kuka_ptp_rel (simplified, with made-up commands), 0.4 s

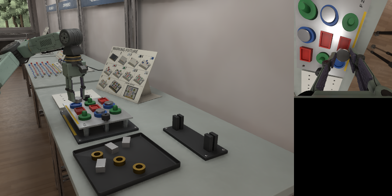R joints -60 106 65 123 63 101 15, 577 -40 985, 0 0 -100, -100 -8 0, 38. Torso joints 614. Base. Camera 179 -1015 1305, 59 74 -31, 78 -63 0

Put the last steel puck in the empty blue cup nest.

PTP_REL {A1 -6.77, A2 -2.39, A3 2.49, A4 0.31, A5 3.41, A6 -0.53, A7 7.78}
GRIP(27.6)
